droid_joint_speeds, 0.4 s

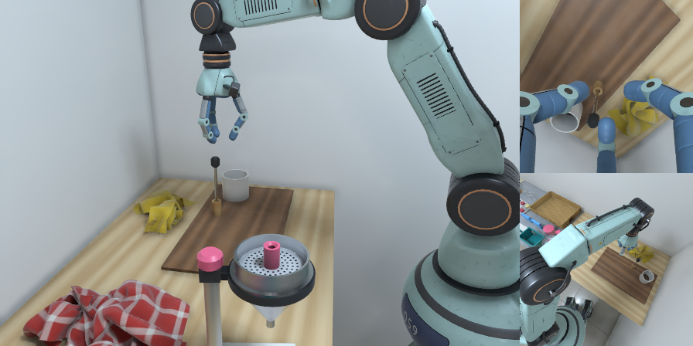R joints 41 19 74 7 81 -25, 398 -327 274, -1 2 -100, 96 -29 -1, 38, tips 0 -27 146, 23 13 146, -23 14 147. Torso joints 235. Base. Camera 519 531 535, -22 -90 -38, -97 24 0

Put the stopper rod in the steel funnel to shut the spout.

[0.29, 0.56, -0.69, 0.03, 0.17, -0.28, 0.73, 0.000, 0.000, 0.000, 0.000, 0.000, 0.000, 0.000, 0.000, 0.000, 0.000, 0.000, 0.000, 0.000]
